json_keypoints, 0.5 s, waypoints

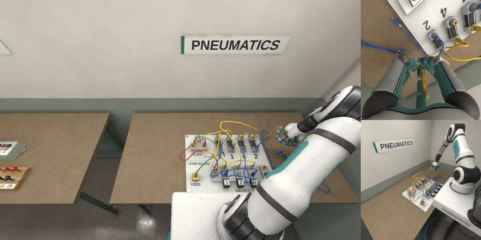R 487 -403 185, 13 15 -98, 99 3 14, 10, tips 0 -8 144, 9 -2 145, 10 11 145, -10 14 145, -10 -3 146. Base. Camera 19 184 933, 64 0 -77, 0 -100 0
{"arm": {"points": [471.4, -420.2, 302.6, 472.2, -403.1, 182.9, 502.0, -402.3, 187.0], "thumb": [0.0, -7.9, 143.5], "index": [9.0, -2.0, 144.9], "middle": [9.7, 10.5, 144.8], "ring": [-9.7, 13.9, 145.2], "little": [-10.2, -3.1, 145.6]}, "base": [0.0, 0.0, 0.000]}

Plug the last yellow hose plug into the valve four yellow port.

{"arm": {"points": [379.0, -370.2, 273.5, 394.6, -356.3, 154.9, 410.3, -345.0, 160.0], "thumb": [0.0, -0.1, 138.7], "index": [-7.8, 2.3, 134.0], "middle": [-1.5, -2.2, 135.1], "ring": [0.2, -0.5, 134.8], "little": [7.8, 2.9, 133.6]}, "base": [-0.1, 0.0, 0.000]}
